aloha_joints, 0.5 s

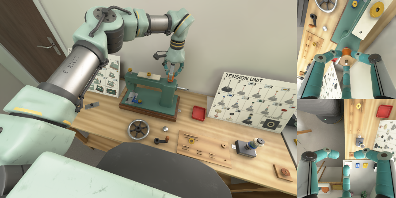R joints 147 74 -123 133 -105 120 -134, 304 -350 397, 0 0 -100, 86 -51 0, 40, tips 0 -28 133, 24 14 133, -24 14 133. L joints 103 6 -109 59 -100 100 78, 603 38 296, -2 0 -100, 50 87 -1, 27, tips 0 22 146, 18 -10 146, -19 -11 146. Torso joints 464. Base. Head 16 51. Camera 100 18 695, 61 17 -77, 27 -96 0
[1.798, 0.111, -1.905, 1.026, -1.738, 1.738, 1.362, 0.19, 0.000, 0.022, 0.146, 0.018, -0.010, 0.146, -0.019, -0.011, 0.146, 2.567, 1.284, -2.141, 2.315, -1.835, 2.089, -2.337, 0.28, 0.000, -0.028, 0.133, 0.024, 0.014, 0.133, -0.024, 0.014, 0.133, 0.464, 0.000, 0.000, 0.000, 0.276, 0.883]

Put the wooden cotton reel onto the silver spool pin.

[1.798, 0.110, -1.905, 1.025, -1.738, 1.738, 1.362, 0.22, 0.000, 0.024, 0.146, 0.020, -0.012, 0.146, -0.021, -0.012, 0.146, 2.566, 1.283, -2.141, 2.315, -1.835, 2.089, -2.337, 0.28, 0.000, -0.028, 0.133, 0.024, 0.014, 0.133, -0.025, 0.014, 0.132, 0.464, 0.000, 0.000, 0.000, 0.276, 0.883]
